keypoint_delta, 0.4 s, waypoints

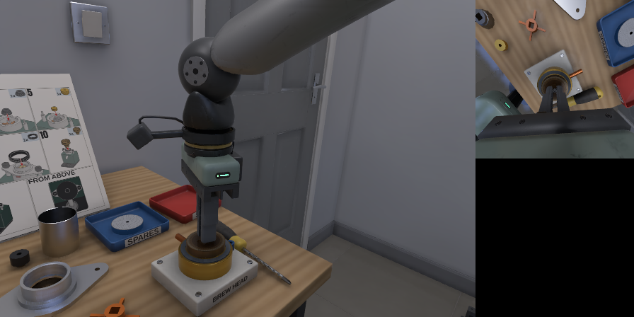R -32 243 400, 0 100 0, -40 0 92, 8. Camera 323, 2 31 95, 100 -5 0

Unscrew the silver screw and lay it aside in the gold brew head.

R500500499510500520492500481
